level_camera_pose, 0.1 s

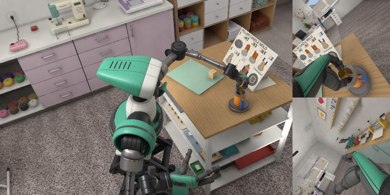R 90 857 573, 67 -9 73, 74 4 -67, 96, tips 15 -12 123, 21 106 124, 4 106 125, -13 107 122, -28 104 102. L 445 1211 1319, 0 100 0, -84 0 -54, 34, tips 15 -22 125, 24 -71 125, 7 -71 125, -10 -40 66, -21 -39 59. Base. Camera 1369, -9 67 74, 99 14 0
R522714393567491573574504433096t500500500i500500500m500500500r500500500l500500500 L611803580500600500416500446034t500500500i500500500m500500500r500500500l500500500 B500500500

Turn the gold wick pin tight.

L612803580499600501446500416034t499501500
